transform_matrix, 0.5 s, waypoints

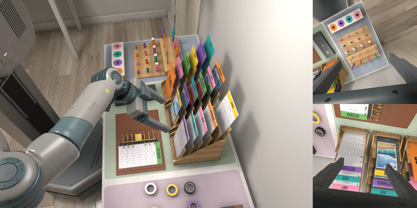R 656 -94 194, 58 17 -80, -29 96 0, 110. L 502 420 420, 0 0 -100, 0 100 0, 128. Camera 745 -536 909, -14 55 -82, 98 18 -5
right matrix: -0.762 -0.290 0.579 0.656 -0.232 0.957 0.174 -0.094 -0.604 -0.001 -0.797 0.194; gripper: 0.110
left matrix: -1.000 0.000 -0.002 0.502 0.000 1.000 -0.001 0.420 0.002 -0.001 -1.000 0.420; gripper: 0.128

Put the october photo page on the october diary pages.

right matrix: -0.401 -0.291 0.869 0.703 -0.119 0.957 0.265 -0.007 -0.908 0.003 -0.419 0.263
left matrix: -1.000 0.000 -0.001 0.503 0.000 1.000 0.000 0.420 0.001 0.000 -1.000 0.420
